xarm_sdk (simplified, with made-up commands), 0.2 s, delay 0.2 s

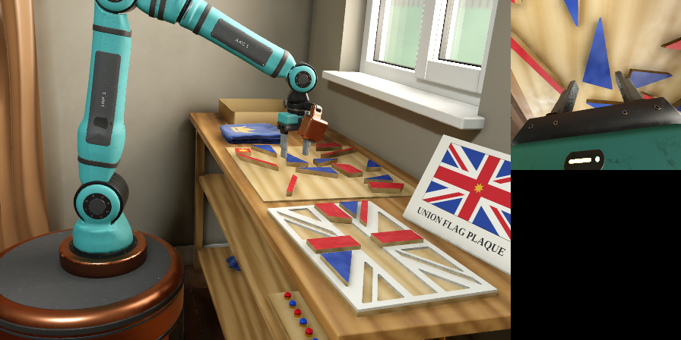R 539 -310 796, 0 0 -100, 99 -11 0, 69. Camera -480 -1409 1202, 59 75 -30, 79 -61 5
arm.set_servo_cartesian([539.2, -310.4, 795.7, 180.0, 0.1, 83.4])
arm.set_gripper_position(530)

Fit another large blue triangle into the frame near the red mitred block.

arm.set_servo_cartesian([539.2, -310.1, 788.4, 179.9, 0.0, 83.4])
